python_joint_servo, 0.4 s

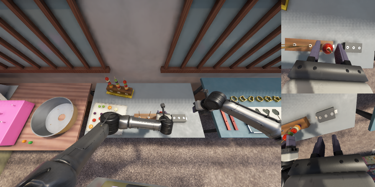R joints 69 66 -94 111 73 -71 48, 436 -355 318, 0 0 -100, 0 -100 0, 24. L joints 41 -2 -91 87 2 -89 -88, 412 -136 222, 63 1 -78, 1 -100 0, 43. Torso joints 553. Base. Head 6 64. Camera 221 6 941, 43 4 -90, 10 -99 0
right.servo_j([1.204, 1.146, -1.646, 1.933, 1.272, -1.247, 0.841])
right.gripper.move(0.024)
left.servo_j([0.719, -0.040, -1.595, 1.513, 0.043, -1.560, -1.536])
left.gripper.move(0.043)
torso.move(0.553)
base.move(0.000, 0.000, 0.000)
head.move(0.101, 1.122)

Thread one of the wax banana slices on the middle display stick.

right.servo_j([1.204, 1.144, -1.646, 1.932, 1.272, -1.247, 0.842])
left.servo_j([0.661, 0.029, -1.653, 1.691, -0.019, -1.672, -1.479])
left.gripper.move(0.040)
head.move(0.102, 1.122)
